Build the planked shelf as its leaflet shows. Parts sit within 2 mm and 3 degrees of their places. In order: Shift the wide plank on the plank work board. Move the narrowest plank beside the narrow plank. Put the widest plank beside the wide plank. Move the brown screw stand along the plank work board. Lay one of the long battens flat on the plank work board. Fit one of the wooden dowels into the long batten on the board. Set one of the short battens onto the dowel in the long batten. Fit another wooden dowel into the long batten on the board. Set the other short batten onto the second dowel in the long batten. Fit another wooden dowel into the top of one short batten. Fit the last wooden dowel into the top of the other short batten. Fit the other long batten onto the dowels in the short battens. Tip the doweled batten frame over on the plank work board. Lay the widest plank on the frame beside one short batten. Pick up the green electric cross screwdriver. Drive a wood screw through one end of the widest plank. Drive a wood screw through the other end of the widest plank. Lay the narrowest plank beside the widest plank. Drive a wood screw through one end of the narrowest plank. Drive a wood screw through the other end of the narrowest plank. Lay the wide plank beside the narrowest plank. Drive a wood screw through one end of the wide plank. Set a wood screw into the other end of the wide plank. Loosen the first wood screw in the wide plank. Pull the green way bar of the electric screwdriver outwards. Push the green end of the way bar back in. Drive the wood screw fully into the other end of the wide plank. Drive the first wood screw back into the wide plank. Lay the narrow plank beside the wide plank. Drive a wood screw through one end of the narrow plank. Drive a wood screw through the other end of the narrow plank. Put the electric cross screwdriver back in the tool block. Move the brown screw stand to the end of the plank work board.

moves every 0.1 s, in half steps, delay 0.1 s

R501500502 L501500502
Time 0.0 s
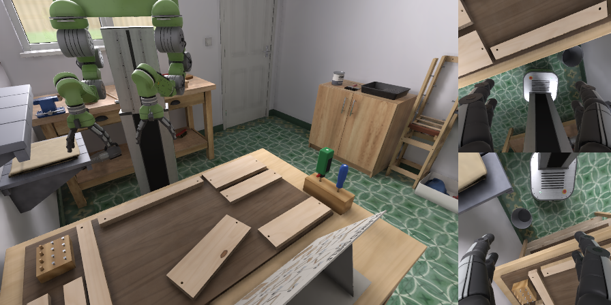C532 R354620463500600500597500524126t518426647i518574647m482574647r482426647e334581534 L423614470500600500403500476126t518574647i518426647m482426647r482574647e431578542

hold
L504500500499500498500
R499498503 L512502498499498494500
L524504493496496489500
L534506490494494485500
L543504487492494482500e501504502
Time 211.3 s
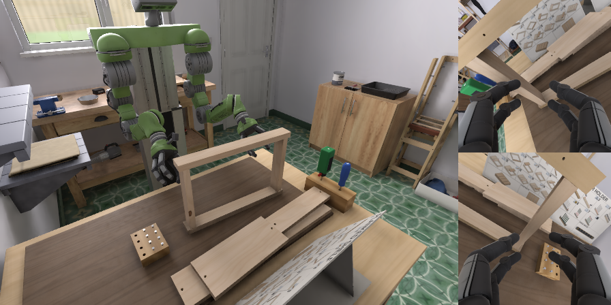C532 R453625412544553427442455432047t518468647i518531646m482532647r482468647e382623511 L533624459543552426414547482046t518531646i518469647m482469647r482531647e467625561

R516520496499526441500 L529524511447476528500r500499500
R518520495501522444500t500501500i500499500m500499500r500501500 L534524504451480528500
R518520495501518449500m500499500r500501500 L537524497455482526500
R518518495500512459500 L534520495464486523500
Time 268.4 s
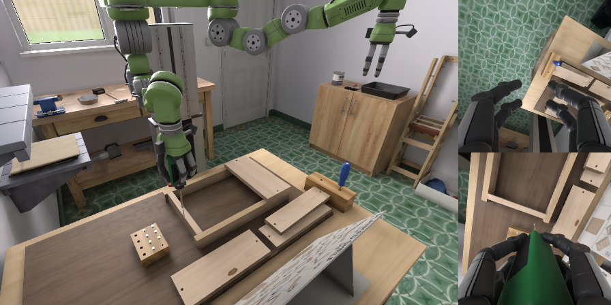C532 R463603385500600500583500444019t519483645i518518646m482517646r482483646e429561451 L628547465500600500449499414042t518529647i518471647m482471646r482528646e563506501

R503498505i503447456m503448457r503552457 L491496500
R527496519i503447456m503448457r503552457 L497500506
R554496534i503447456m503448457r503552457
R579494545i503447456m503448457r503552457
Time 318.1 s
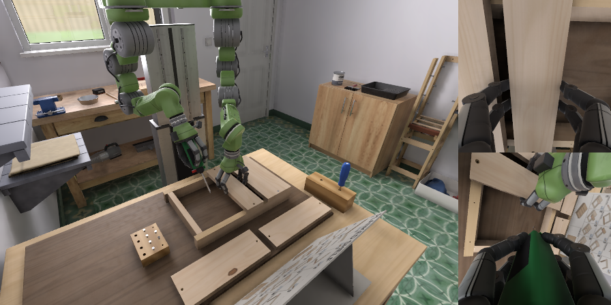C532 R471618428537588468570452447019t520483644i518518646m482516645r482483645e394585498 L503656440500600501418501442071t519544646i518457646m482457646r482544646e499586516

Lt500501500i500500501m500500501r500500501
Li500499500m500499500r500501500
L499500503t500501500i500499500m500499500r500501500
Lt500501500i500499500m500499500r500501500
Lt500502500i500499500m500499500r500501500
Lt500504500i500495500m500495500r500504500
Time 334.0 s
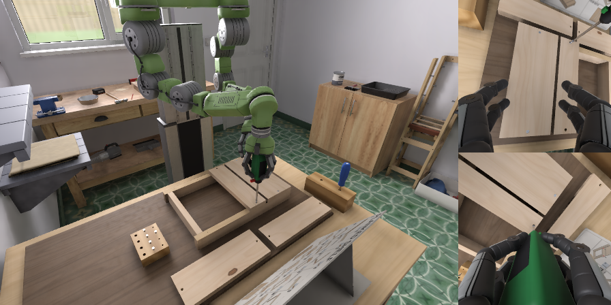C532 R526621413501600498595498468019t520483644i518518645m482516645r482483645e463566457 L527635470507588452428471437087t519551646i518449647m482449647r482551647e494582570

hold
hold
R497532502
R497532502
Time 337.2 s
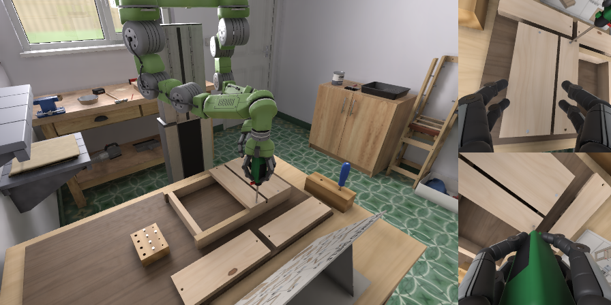C532 R526623413501600498595498469019t520483644i518518645m482516645r482483645e463568457 L527635470507588452428471437087t519551646i518449647m482449647r482551647e494582570

R497538502
R497538502
R496540500
hold
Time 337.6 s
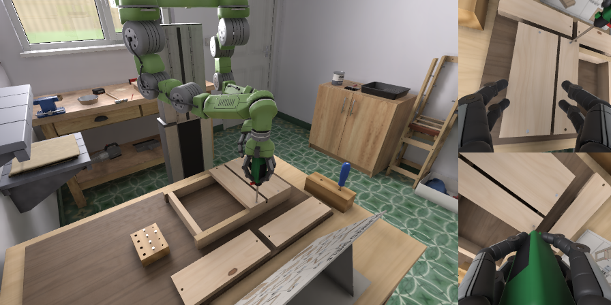C532 R526624413501600498595498469019t520483644i518518645m482516645r482483645e463568457 L527635470507588452428471437087t519551646i518449647m482449647r482551647e494582570

hold
hold
hold
R496540500
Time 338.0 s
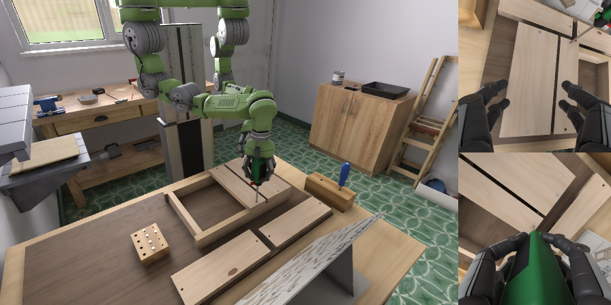C532 R526624413501600498595498469019t520483644i518518645m482516645r482483645e463568457 L527635470507588452428471437087t519551646i518449647m482449647r482551647e494582570

hold
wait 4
R496520500
R496500500
R497482499
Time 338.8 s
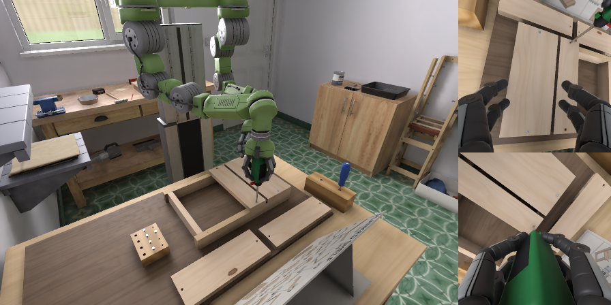C532 R526624414501600498595498469019t520484644i518518645m482517645r482483645e463568457 L527635470507588452428471437087t519551646i518449647m482449647r482551647e494582570

R498466501
R498466504
hold
hold
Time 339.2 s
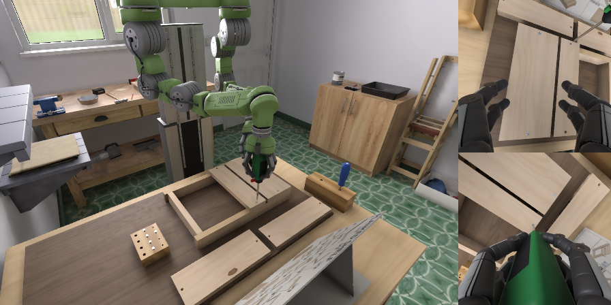C532 R527619413501600499594498467019t520484644i518518646m482516645r482483645e462566458 L528636469506588453428471437087t519551646i518449647m482449647r482551647e494582570

hold
hold
hold
R499498498
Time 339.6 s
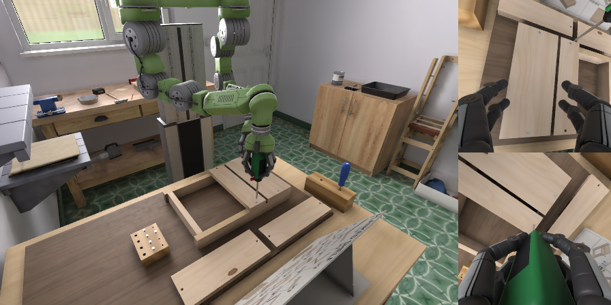C532 R526619414501600499594498467019t520484644i518518646m482516645r482483645e462566458 L528636469507588452428471437087t519551646i518449647m482449647r482551647e494582570

R497500499
hold
hold
hold
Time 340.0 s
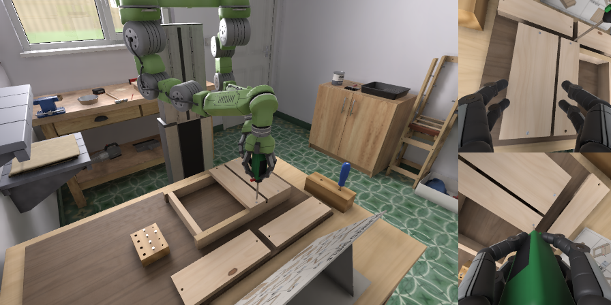C532 R526620413501600499594499467019t520484644i518518646m482516645r482483645e462566458 L528636469507588453428471437087t519551646i518449647m482449647r482551647e494581570

hold
B498497500
B494487500
R497496502 B487473501
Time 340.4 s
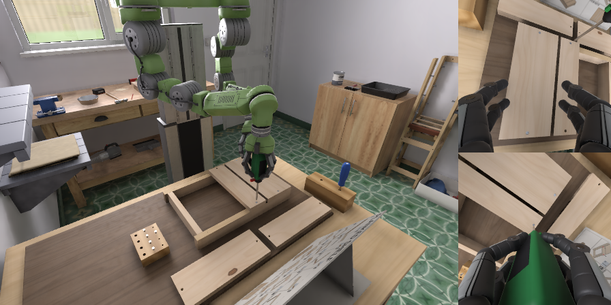C532 R526620413501600499594499467019t520484644i518518646m482516645r482483645e462566457 L527636469506588453428471437087t519551646i518449647m482449647r482551647e493581570

B480460501
B475451501
B473445500
B473444501
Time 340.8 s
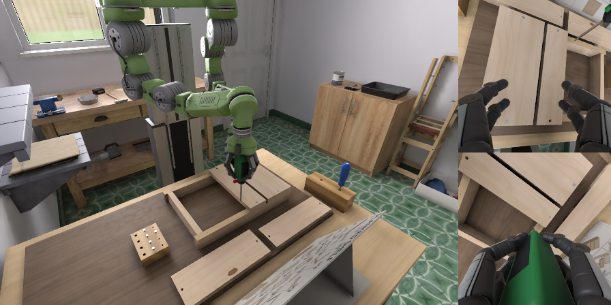C532 R508619411501600499594499467019t520484644i518518646m482516645r482483645e446566456 L509636467507588452428471437087t519551646i518449647m482449647r482551647e478581569

B475448501
B479458501
B485470500
B492484500
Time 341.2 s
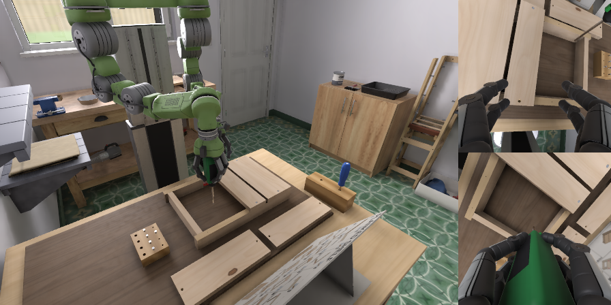C532 R484619407502600499595498468019t520484644i518518646m482516645r482483645e424566452 L485635464507588453428472437087t519551646i518449647m482449647r482551647e454582565

hold
hold
hold
hold
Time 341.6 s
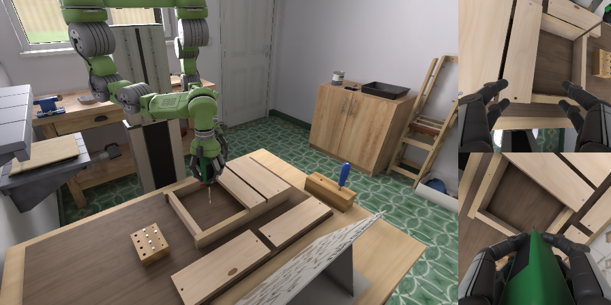C532 R484620408501600499595498468019t520484644i518518646m482516645r482483645e419566452 L484636464507588453428471437087t519551646i518449647m482449647r482551647e449581564

hold
hold
hold
hold
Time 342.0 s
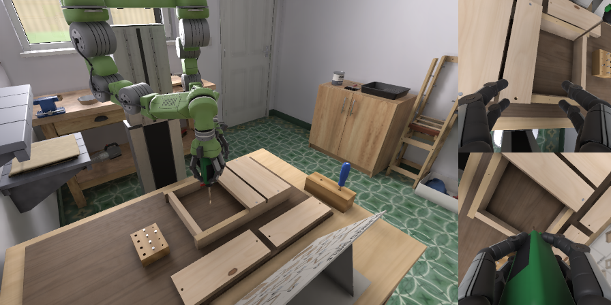C532 R483619407501600499595498468019t520484644i518518646m482516645r482483645e419566452 L484636464507588453428471437087t519551646i518449647m482449647r482551647e450581565

hold
R498498501
R479500491
R454500480
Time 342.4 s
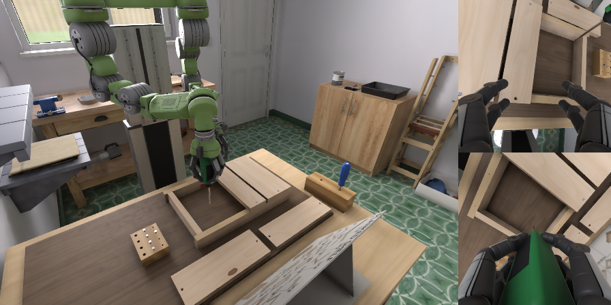C532 R483620407501600499595498468019t520484644i518518646m482516645r482483645e419566452 L484636464507588453428471437087t519551646i518449647m482449647r482551647e450582564

R423506466498502497500
R404510456
R392516449498504497500
R393514446496504498500
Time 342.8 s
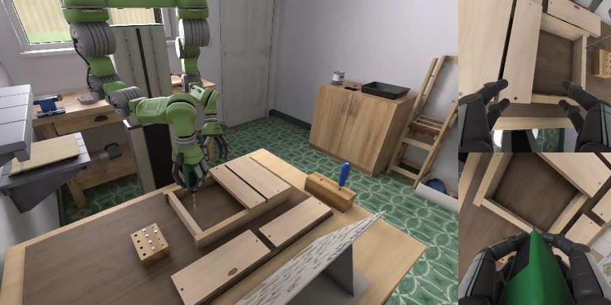C532 R467621400503600498594496467019t520484644i518518646m482516645r482483645e410569452 L484636464507588452428471437087t519551646i518449647m482449647r482551647e450581564

R393508446497500499500
R400496449499496503500
R411492456503494505500
R428496467503494505500
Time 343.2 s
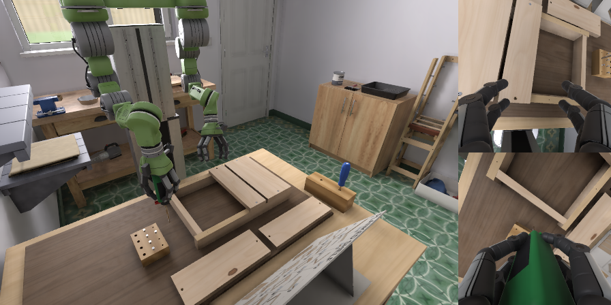C532 R446623389504600497594495467019t520484644i518518646m482516645r482483645e400572453 L484636463507588453428471437087t519551646i518449647m482449647r482551647e450582564

R454510480
R477522492499498503500
R494518501
hold
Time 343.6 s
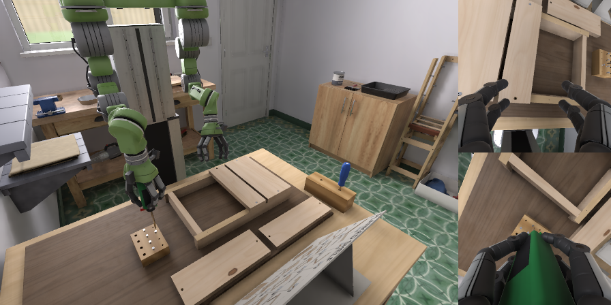C532 R438626385502600498595498469019t520484644i518518646m482516645r482483645e397573451 L484636463507588453428471437087t519551646i518449647m482449647r482551647e450582564

hold
R499496503
hold
R498496501
R497494502
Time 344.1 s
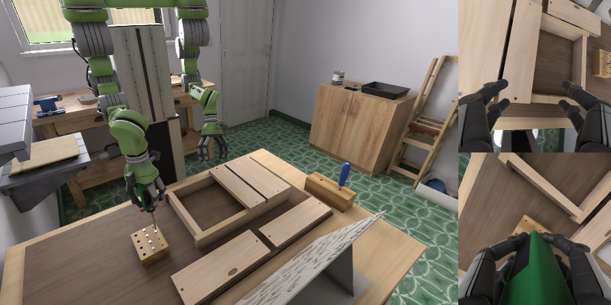C532 R438627385502600498595498469019t520484644i518518646m482516645r482483645e397574451 L484636464507588453428471437087t519551646i518449647m482449647r482551647e450581564

R498494504
Re500504500
hold
hold
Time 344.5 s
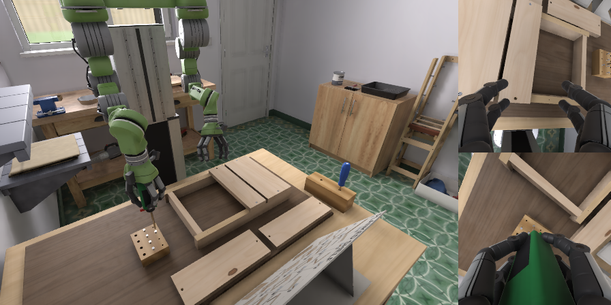C532 R438626385501600498595498470019t520484644i518518646m482516645r482483645e397574452 L484636464507588453428471437087t519551646i518449647m482449647r482551647e450582564

hold
R499502498 Le500486500
R500506496
R501508497
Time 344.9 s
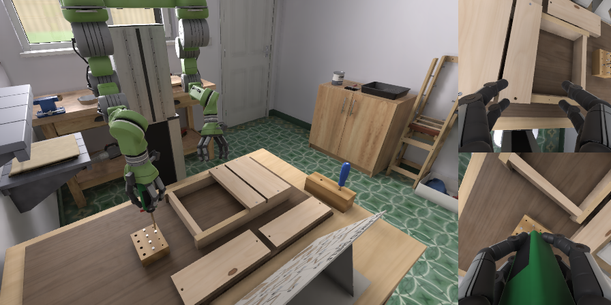C532 R438627385501600498595498469019t520484644i518518646m482516645r482483645e397574451 L484636464507588453428471437087t519551646i518449647m482449647r482551647e450581564

R498512501500502500500
R498508501500514500500
R498508504500526500500
R499508503500534500500
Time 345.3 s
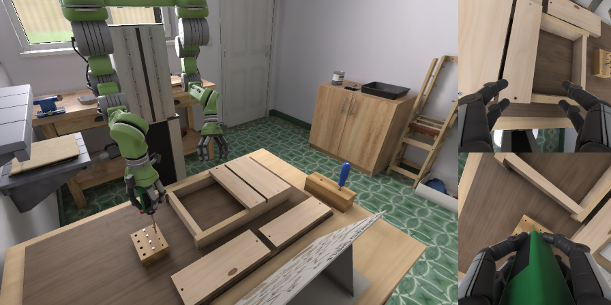C532 R438629384501600499593498464019t520484644i518518646m482516645r482483645e397574451 L484636464507588453428471437087t519551646i518449647m482449647r482551647e450580564

R498504501500532500500
R498504501500522500500
hold
hold
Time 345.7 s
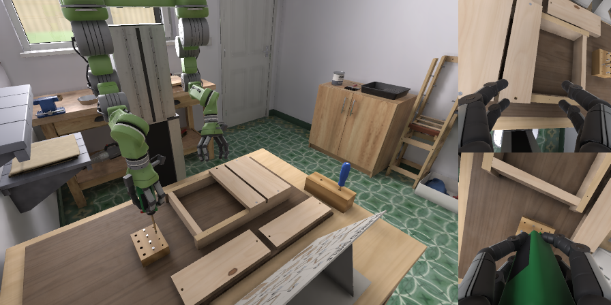C532 R438629384501600498585498447019t520484644i518518646m482516645r482483645e397573451 L484636464507588453428471437087t519551646i518449647m482449647r482551647e450580564

hold
hold
hold
hold
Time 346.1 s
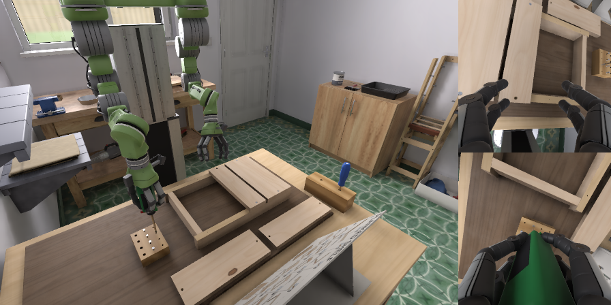C532 R438629384501600498585498447019t520484644i518518646m482516645r482483645e397573451 L484636464507588452428471437087t519551646i518449647m482449647r482551647e450580564

hold
R498484501 L488504516503502498500
R498462501 L473512534508506498500
R500438500 L456520553517514497500
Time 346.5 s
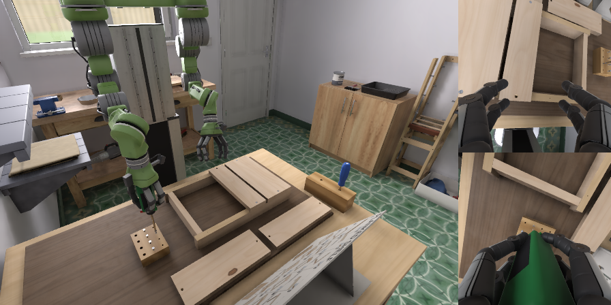C532 R438627384501600499585499447019t520484644i518518646m482516645r482483645e397573451 L483636465507588454427473437087t519551646i518449647m482449647r482551647e450580565

R503432510 L446524567525520495500
R526438534496502498500 L439528579534526495500
R550450559495504496500 L435530581537530497500
R567464581496506493500e504504539 L435532581540532498500
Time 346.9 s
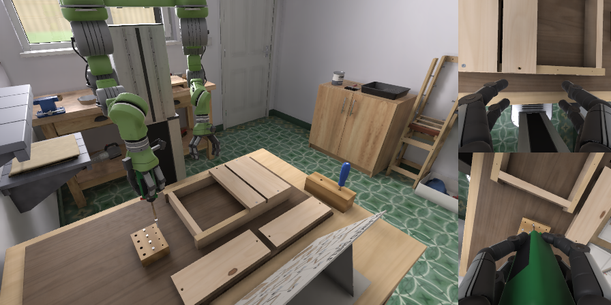C532 R441615388502600497584496446019t520484644i518518646m482516645r482483645e398568452 L472642479505595470418487445087t519551646i518449647m482449647r482551647e455578573

R572476590496506493500e502514540 L437532580538532499500
R571484596496506493500e499520542 L444528571533528502500
R567486598495506491500e496512541 L450524561525522504500
R565492601495506491500e495512540 L459520549518514503500
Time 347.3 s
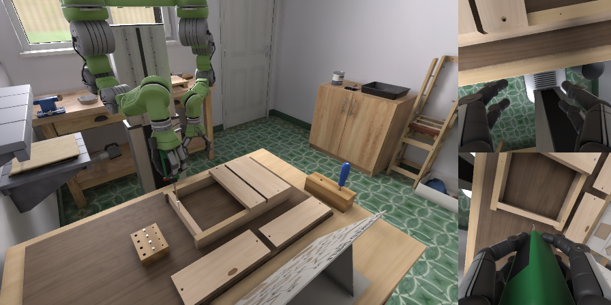C532 R456611406506600492582490443019t520484644i518518646m482516645r482483645e398569460 L460648495501600493408499461087t519551646i518449647m482449647r482551647e467577575

R563494602496506493500e502512531 L468514537511508503500
R563496602e509510525 L482508522505504501500
R565496601 L491502508
R565492601503498501500
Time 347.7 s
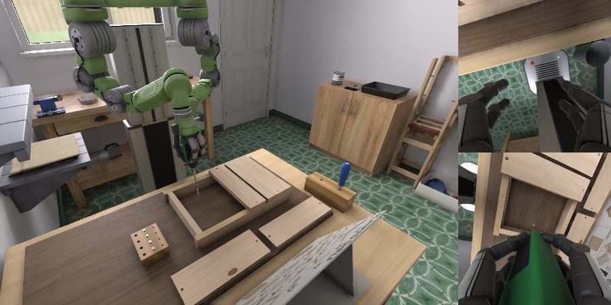C532 R469610426510599489579486441019t520484644i518518646m482516645r482483645e398572467 L455651502500600500406500466087t519551646i518449647m482449647r482551647e475578575

R561492603504496502500
R553488605505494504500
R545488608507492508500
R534488607508492507500 L498500501
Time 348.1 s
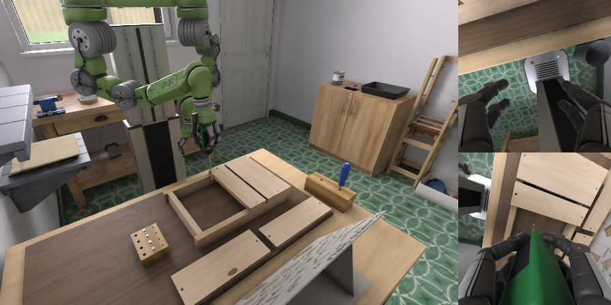C532 R481608447507599491581489443019t520484644i518518646m482516645r482483645e404568471 L455651501500600500406500466087t519551646i518449647m482449647r482551647e475578575

R523490602507494505500
R513498587506494506500
R505504569505494504500
R499516539
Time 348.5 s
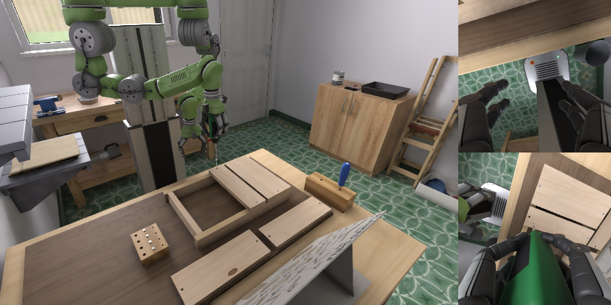C532 R486608467502600495584496447019t520484644i518518646m482516645r482483645e409564475 L455651502500600500406500466087t519551646i518449647m482449647r482551647e475578575

R498522517
R497516502
R497504499
hold
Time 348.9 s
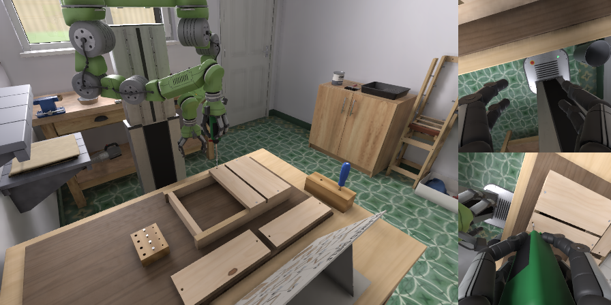C532 R486611470502600496585496447019t520484644i518518646m482516645r482483645e409565476 L455651502500600500406500466087t519551646i518449647m482449647r482551647e475578575

Re509518500 Le502540503
Re509518500 Le501550502
Re507512501
Re506506499
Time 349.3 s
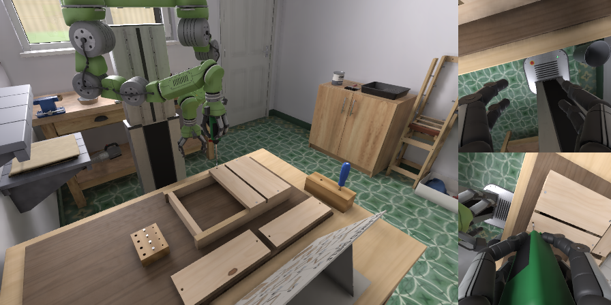C532 R486612470502600497585497447019t520484644i518518646m482516645r482483645e410566476 L455651502500600500406500466087t519551646i518449647m482449647r482551647e475583576

Re504510500 Le499498498
hold
hold
hold
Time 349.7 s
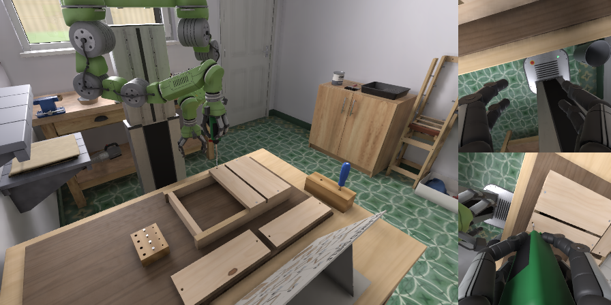C532 R486611470502600497585496447019t520484644i518518646m482516645r482483645e410568476 L455651502500600500406500466087t519551646i518449647m482449647r482551647e475584576

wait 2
R497498499 L496500498
L495500499
L495500499
R496498500
hold
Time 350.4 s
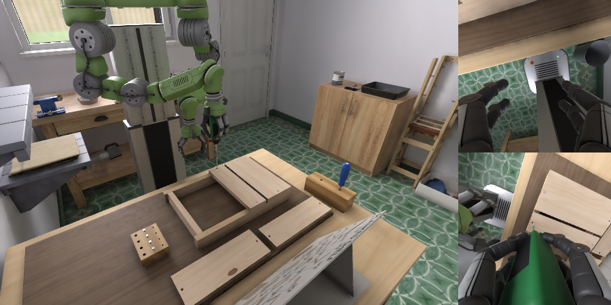C532 R486612470502600497585496447019t520484644i518518646m482516645r482483645e410568476 L454651501500600500406500466087t519551646i518449647m482449647r482551647e475584575

hold
R496506505
R493514508
R492522507
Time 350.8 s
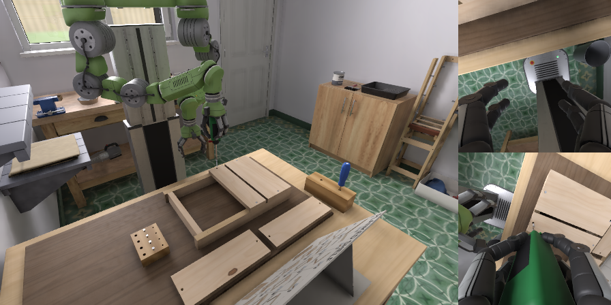C532 R486613471502600496585496447019t520484644i518518646m482516645r482483645e410568476 L454651501500600500406500466087t519551646i518449647m482449647r482551647e475584575

R495522503
R497522499
R498520501
R498512501
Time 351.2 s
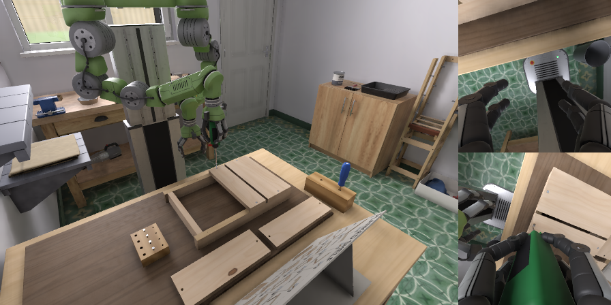C532 R485618471502600496585496447019t520484644i518518646m482516645r482483645e409571476 L454651501500600500406500466087t519551646i518449647m482449647r482551647e475584575

hold
hold
R496502500
R496506500
R496512500
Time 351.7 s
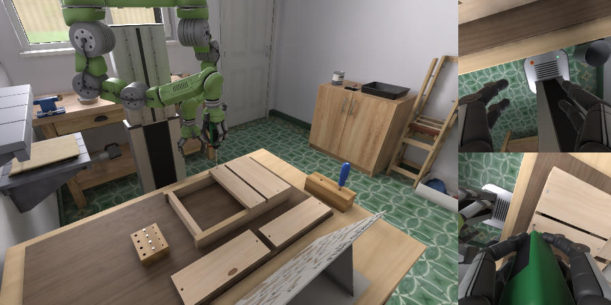C532 R485619471503600496585496447019t520484644i518518646m482516645r482483645e408571476 L454651501500600500406500466087t519551646i518449647m482449647r482551647e475584575

R496518500
R496522500
R496528500
R496532500
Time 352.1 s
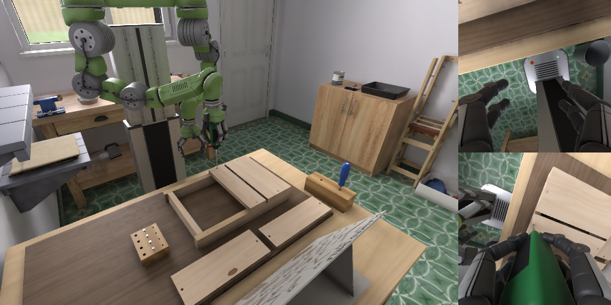C532 R486619471503600496585495447019t520484644i518518646m482516645r482483645e408572476 L454651501500600500406500466087t519551646i518449647m482449647r482551647e475584575

R495532499
R495534499
hold
hold
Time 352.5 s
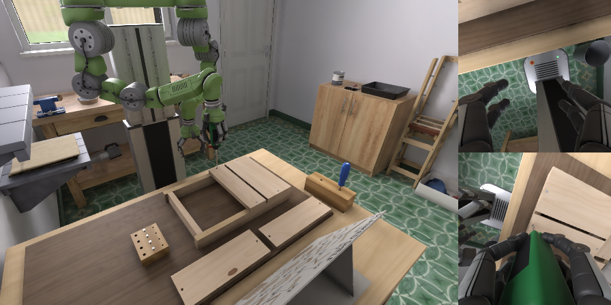C532 R486619471504600495585494448019t520484644i518518645m482516645r482483645e408572476 L454651502500600500406500466087t519551646i518449647m482449647r482551647e475584575

hold
R496532500
R496532500
R496534500
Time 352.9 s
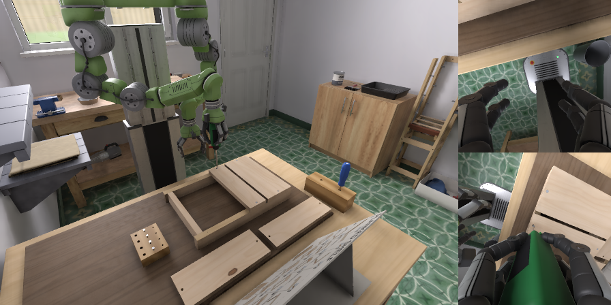C532 R486620471504600495585494448019t520484644i518518645m482516645r482483645e408572477 L454651502500600500406500466087t519551646i518449647m482449647r482551647e475584575

hold
hold
hold
hold
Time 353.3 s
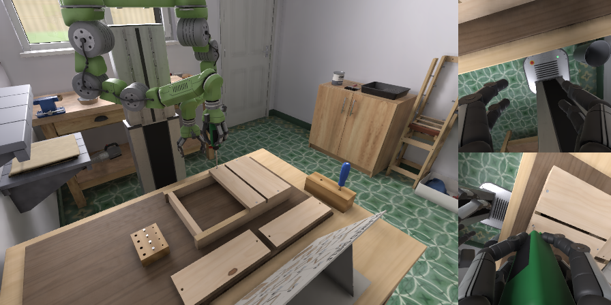C532 R486620471503600495585494448019t520484644i518518645m482517645r482483645e409572477 L454651502500600500406500466087t519551646i518449647m482449647r482551647e475584575

hold
R496532500
hold
R494532501
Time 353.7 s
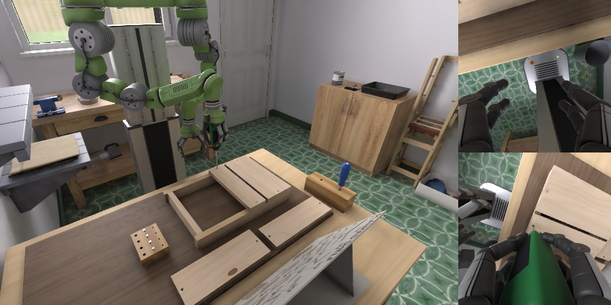C532 R486620471503600495585495448019t520484644i518518645m482516645r482483645e409572477 L454651501500600500406500466087t519551646i518449647m482449647r482551647e475584575

hold
hold
hold
hold
